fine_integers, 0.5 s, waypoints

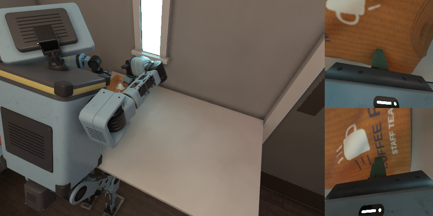R 563 -21 82, 2 18 -98, 99 -11 0, 0. L 466 137 85, -1 -10 -99, -99 11 0, 0. Base. Camera -310 -578 887, 68 23 -70, 37 -93 5
56340,-2095,8245,-22415,-20088,-2050,0,46641,13731,8547,20408,-22809,1074,0,0,0,0

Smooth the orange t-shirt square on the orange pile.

56762,-2144,8075,-22428,-20075,-2025,2,46676,14256,8232,20404,-22809,1073,38,-22,1,0
